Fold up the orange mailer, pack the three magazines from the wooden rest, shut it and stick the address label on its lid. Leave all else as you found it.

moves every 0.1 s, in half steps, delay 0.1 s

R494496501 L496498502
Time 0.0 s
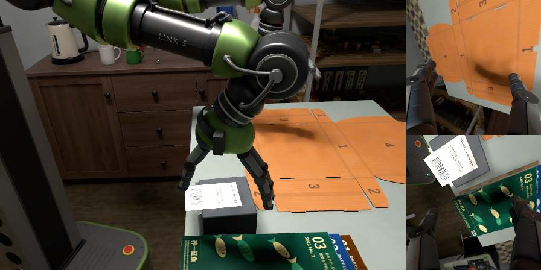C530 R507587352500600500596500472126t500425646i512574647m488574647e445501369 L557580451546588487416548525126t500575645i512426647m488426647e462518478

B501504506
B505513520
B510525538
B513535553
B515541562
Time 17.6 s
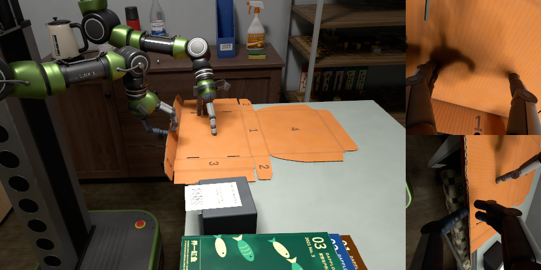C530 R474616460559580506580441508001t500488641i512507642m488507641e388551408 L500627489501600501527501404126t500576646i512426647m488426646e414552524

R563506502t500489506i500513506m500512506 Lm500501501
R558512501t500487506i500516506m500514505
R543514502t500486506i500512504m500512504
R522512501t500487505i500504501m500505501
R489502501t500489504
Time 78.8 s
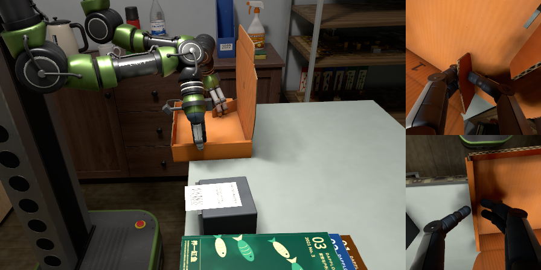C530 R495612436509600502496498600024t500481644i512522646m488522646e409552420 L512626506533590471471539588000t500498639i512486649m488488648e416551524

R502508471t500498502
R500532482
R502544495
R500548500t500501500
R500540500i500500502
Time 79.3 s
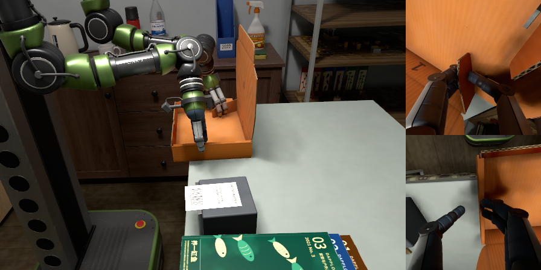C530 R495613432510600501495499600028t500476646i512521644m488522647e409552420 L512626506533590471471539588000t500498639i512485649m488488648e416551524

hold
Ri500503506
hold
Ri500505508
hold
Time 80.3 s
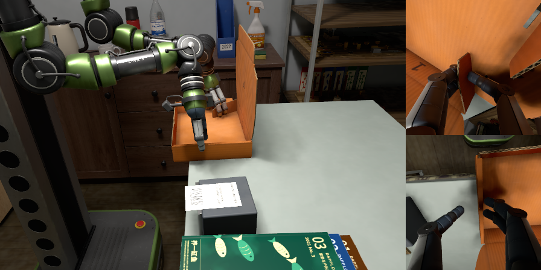C530 R497610435509600501495499600039t500473646i512533651m488526647e411552421 L512626506533590471471539588000t500498639i512486649m488488648e416551524

R567522619497490508500i500498496
R573554614497490508500t500496500i500498496m500505500
R574582598500490509500t500496500m500504500
R560588571501492506500
R537574542
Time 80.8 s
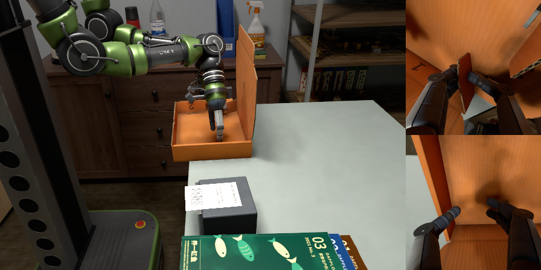C530 R511620456503600500488501599048t500467646i512532647m488532647e432545434 L512626506533590471471539588000t500498639i512485649m488488648e416551524

R516556519
R503544505
R500534500
R498526496i500501500
Rt500501500m500501500
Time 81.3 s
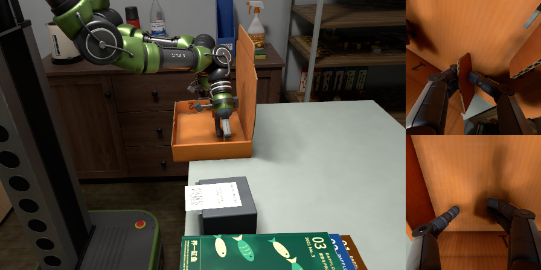C530 R513626458503600500487500599049t500465645i512532646m488532647e438542437 L512626506534590471471539588000t500498639i512485649m488488648e416551524

Rm500502500
Ri500502501
Ri500502502
L496518500
Rt500501501 L496510500
L495504503504504503500
Rm500502501 L492502515510520498500
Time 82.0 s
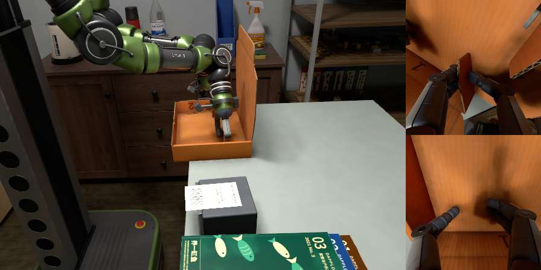C530 R513626458503600500487500599049t500466645i512532646m488532646e438542437 L512626506533590472471538588000t500498639i512486649m488488648e416551524

L489502529516538492500
Ri500502503 L488504541522552485500
L487504544524556484500t500490495i500520491m500519492
Rt500501501m500502501 L490506536518542487500t500497498i500507497m500507497
Rm500502501 Lt500501500i500499500m500500499
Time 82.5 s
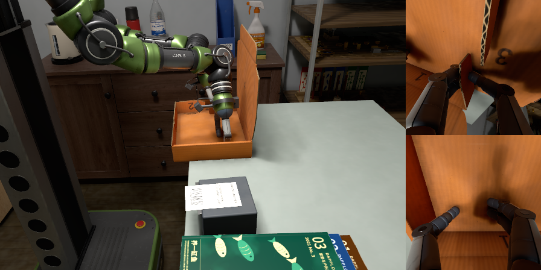C530 R513626458503600501487500599049t500466645i512532646m488533646e438542437 L510626512533590472498530595000t500499640i512486649m488487649e411552526

Ri500503503 Lt500502500i500499500m500499499
Rt500501501 Lt500503500i500499499m500498499
Lt500504500i500498499m500497499
Lt500514503i500496498m500495498
Lt500516505i500498498m500496499
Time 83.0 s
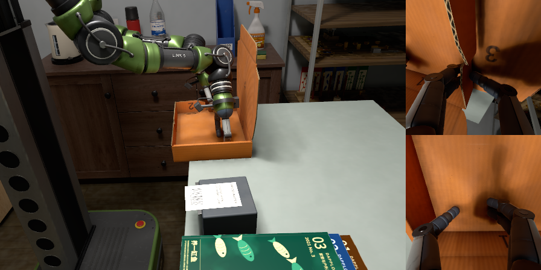C530 R513626458502600501487500599049t500466646i512532647m488533647e438542437 L509626514533590472505527596006t500504640i512480648m488483648e408552526

Ri500504502 Li500499498m500499499
L500504500t500510504i500501499
L500502500t500513504m500500499
Ri500504502 L501482502t500514504
L501460502t500517504i500499500m500498500
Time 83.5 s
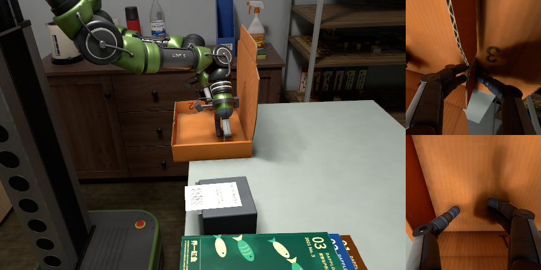C530 R513626458503600501487500599049t500466646i512532647m488533647e438542437 L509625514533590473506527596018t500516644i512480647m488481646e407552526

L501440502t500515503
Ri500505502m500501500 L499428503498500501500t500506500i500496500m500496500
L479434508485494505500t500499499m500496500
L457448516469488510500t500499499i500495500m500495500
L437472534458484515500t500499499m500496500
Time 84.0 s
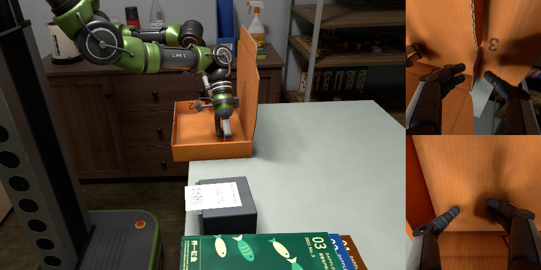C530 R513626458502600501487500599049t500466646i512532646m488533647e438542437 L506613515532589468503533594033t500527646i512477647m488477646e403552527

L425494553454484515500
Ri500505502 L418516569454484515500
L416530579453484513500
L414540585456484514500
Ri500506502 L415544588456484514500
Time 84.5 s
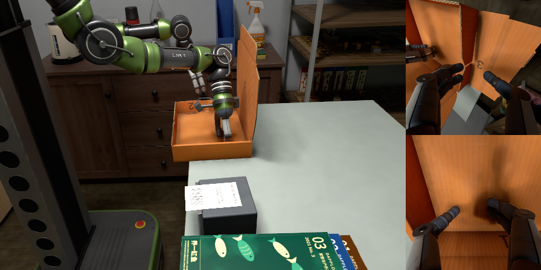C530 R513626458502600500487500599049t500466646i512532646m488533647e438542437 L490614528528578444488561579036t500527645i512474647m488474646e393552525

L415546588458484513500
L420542584459484512500
L442530560471488509500
Rt500501500m500500499
hold
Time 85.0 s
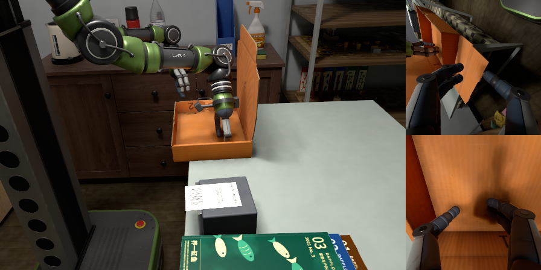C530 R513626458503600500487500599049t500466646i512532646m488533647e438542437 L476621542529564429477577560036t500527645i512474647m488474646e395552523

L500502500499500503500
hold
Ri500507503m500500501
hold
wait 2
L501500502
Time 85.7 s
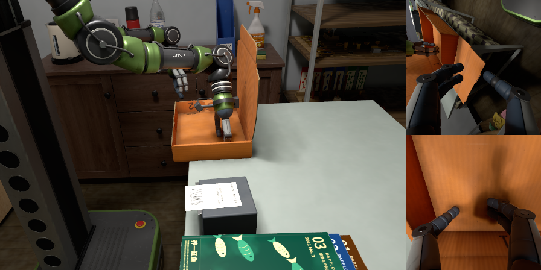C530 R513626458502600501487500599049t500466645i512532646m488533647e438542437 L475621542529564429476577559036t500527645i512474647m488474646e395552523

hold
Rm500499500
Ri500508503
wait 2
Rt500502501 L501534497497500499500
R499522498 L501560493495500498500
L502560481495498498500
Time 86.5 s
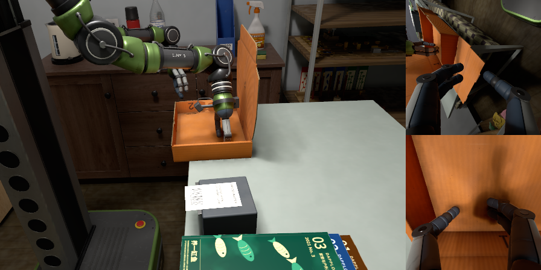C530 R513626458502600501487499599049t500466645i512532646m488533647e438542437 L475623542529563428476577559036t500527645i512474647m488474646e396552524

Ri500508503 L507534468
Rt500501501 L508508450
Ri500509503 L507490439500500500500
L505468449
Ri500509502 L507450463
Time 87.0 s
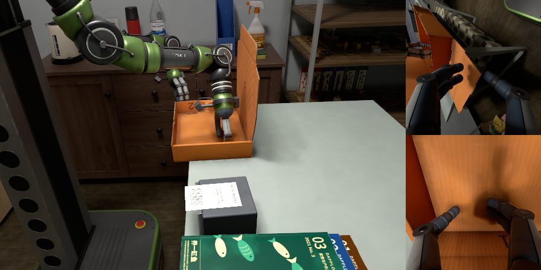C530 R513626458502600500487500599049t500466646i512532647m488533647e438542437 L476628534530562427476579557036t500527645i512474647m488474646e393552523

Rt500501500 L524448467500502500500
Ri500510502 L545460455500504500500
L562478440501506502500
L571488434504506503500t500498500
L575486434511504506500t500497500
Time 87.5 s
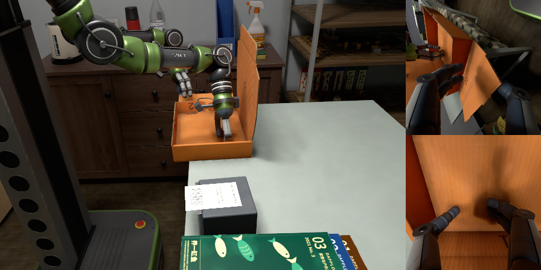C530 R513626458502600500487500599049t500466646i512532647m488532647e438542437 L482620526528563427477578558039t500530646i512474647m488474646e394552525

L574480437519502507500t500495500
L570472436529502511500
L561470436536500512500t500494499
Ri500511502 L542476449529500511500t500492499
L525484473517500503500t500491498
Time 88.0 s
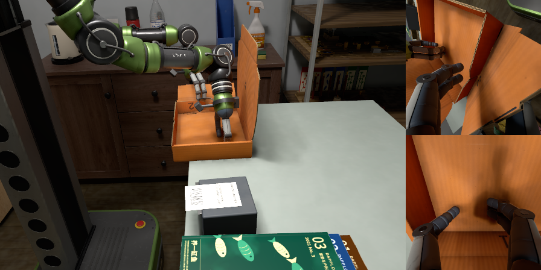C530 R513626458502600500487500599049t500466646i512532646m488532647e438542437 L495617514522575438474566571041t500532646i512474647m488474646e403552528

L509484515503502496500t500490498
L502478552493506490500i500499500m500499500
Rt500501500 L498470572494512483500
Rm500501500 L495464573498518477500
L495460564506524471500t500498499i500499500
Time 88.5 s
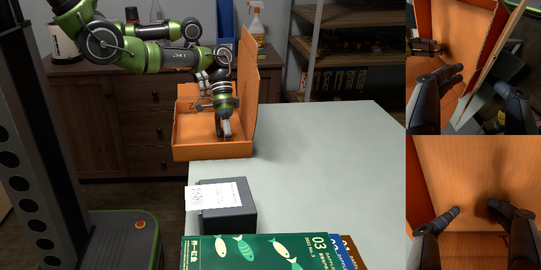C530 R513626458502600501487500599049t500466645i512533646m488533647e438542437 L497612519524576439479565573034t500524645i512474647m488473647e402552527

L494460558512528468500t500500499i500499500m500499500
L496462557513528467500t500502500
L495468560513526472500t500503500i500499500
L496480568511520477500t500503501
R497522499i500511503 L497490579508514483500t500504501
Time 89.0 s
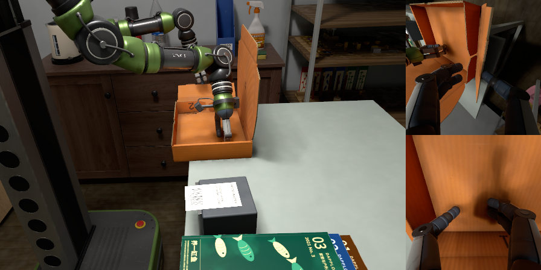C530 R513626458502600501487500599049t500467645i512533646m488533647e438542437 L496604531528574439507562578036t500525645i512472647m488473647e397552526

Rm500499500 L498502589
Rm500499500 L499514591
Rt500500501m500499500 L499540564
Rm500500501 L499568531
Rm500501500 L499590503
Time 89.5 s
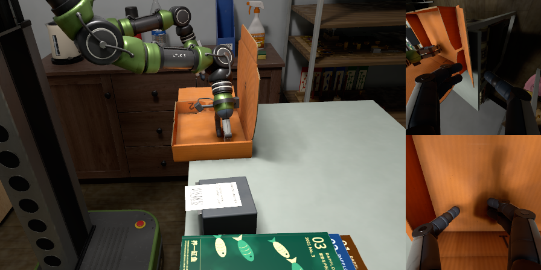C530 R513626458502600501487499599049t500466645i512533646m488532647e438542437 L495607547530574439514559579039t500529645i512472647m488472647e400552527

L501594493
Rm500501500 L503570492
hold
hold
L501504497
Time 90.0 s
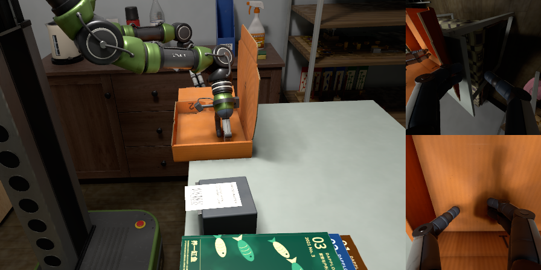C530 R513626458502600501487500599049t500466646i512532646m488533647e438542437 L495621546530574439514559579039t500529645i512472647m488472647e401552527

hold
Ri500512503
hold
L498500496
R496526497 L481502487502502499500
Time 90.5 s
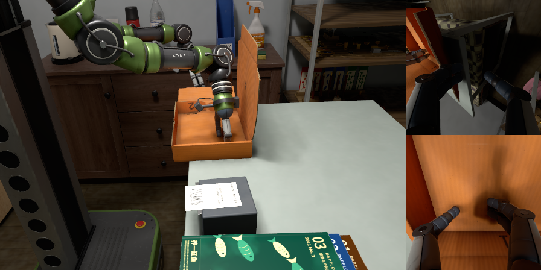C530 R513626458502600501487500599049t500466646i512532647m488533647e438542437 L495621546530574440514559579039t500529645i512472647m488472647e401552527

R496530497 L459506473503504496500
Ri500513503 L440508462504504494500
L438504456504504494500
L455484455505502496500
Ri500513503 L476462454505500497500m500499500
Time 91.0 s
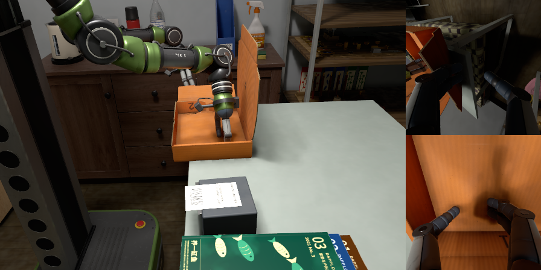C530 R513626458502600501487500599049t500466646i512532647m488533647e438542437 L485621540531575441517557581039t500529645i512472647m488473646e390551522

Ri500513502 L493448448507498497500
L501446440508498498500
L504450432509498500500
Rm500499500 L505456427512496501500
L506468422516494501500m500498500
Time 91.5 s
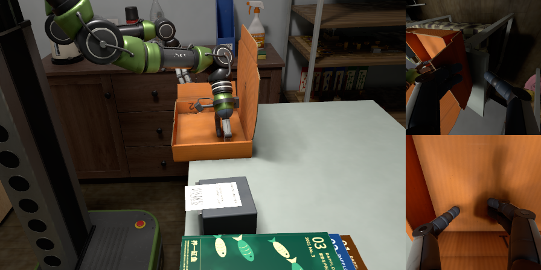C530 R513626458503600500487500599049t500466645i512533646m488533647e438542437 L484611528532578446516551584039t500529645i512472647m488473646e381550522

L506478418520492500500
Ri500513503 L504492419526490499500
L503502421530488499500
Rt500500501 L503514430536486501500i500497500m500501500
Ri500514503 L503526441537484505500
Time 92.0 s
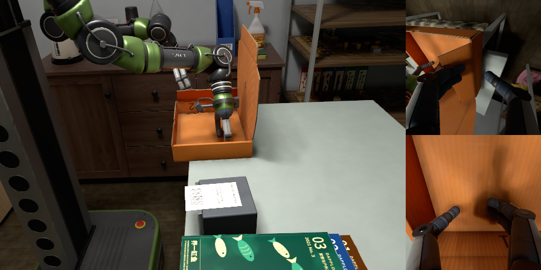C530 R513626458503600500487500599049t500466645i512533646m488533647e438542437 L484609515535585461511537592036t500529645i512479645m488472646e377549529

Rm500499500 L504542452538486511500i500489503
L505554463535486519500t500501500i500484505m500499501
L502558475535486523500i500481505m500499500
L499554487535486523500t500499500i500486504m500501500
L497544499534490521500i500492502
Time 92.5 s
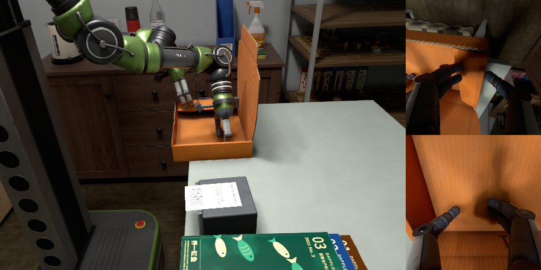C530 R513626458503600500487500599049t500467646i512533646m488533647e438542437 L484618507528595490498511599043t500529645i512467647m488472647e391552532

L500538504533494518500t500496499i500504499m500503499
L500534509528498513500t500494499i500510498m500504500
L501530511526500508500i500511498m500504500
Rt500499501 L500520509518500505500t500497499
L502512508i500505499
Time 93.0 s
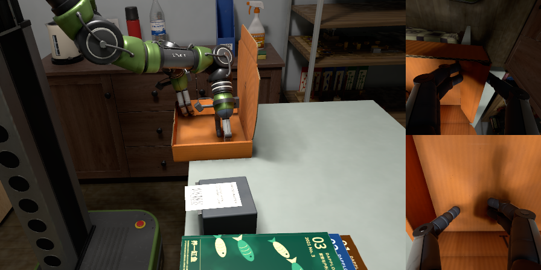C530 R513626458502600501487500599049t500467646i512533646m488533647e438542437 L483623508521597509496492600034t500524645i512471647m488475646e400552528

hold
Rt500498501 L502506508
hold
Rt500498500
L500504504501500502500
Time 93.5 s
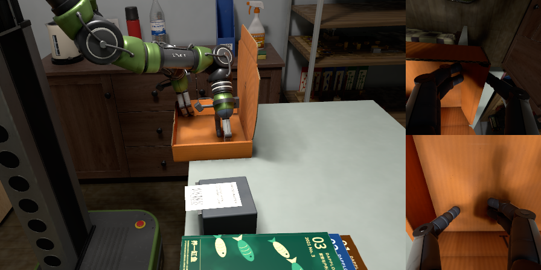C530 R513626458502600501487500599049t500467645i512533646m488532647e438542437 L483623509521597510496490599033t500523644i512472646m488475646e400552528

Rm500501500
Rt500498501m500501500
hold
hold
hold
Rt500497501
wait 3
Rt500497502
hold
hold
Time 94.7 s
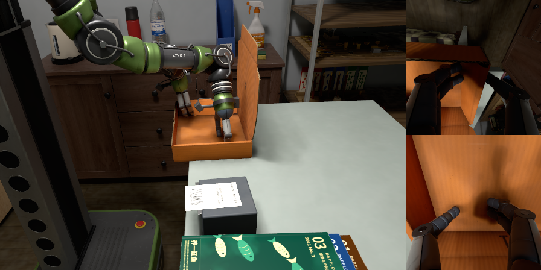C530 R513626458502600501487499599049t500466645i512533646m488533647e438542437 L483623509521597511496490599033t500523644i512471646m488475646e400552528

hold
hold
hold
hold
hold
Rt500496501
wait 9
Rt500496501
Ri500515503
L502506504
hold
hold
hold
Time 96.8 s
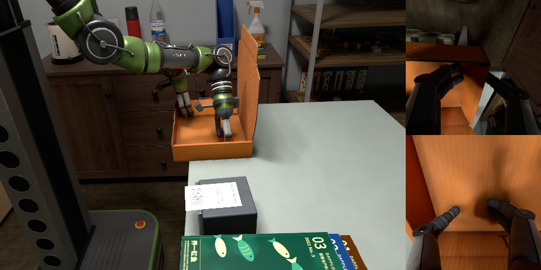C530 R513626458502600501487500599049t500466646i512533646m488533647e438542437 L483623509521597511496490599033t500523644i512472646m488475646e400552528

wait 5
Rt500495500
hold
hold
Rt500496501i500516503
hold
hold
Lt500498500i500506499m500503499
hold
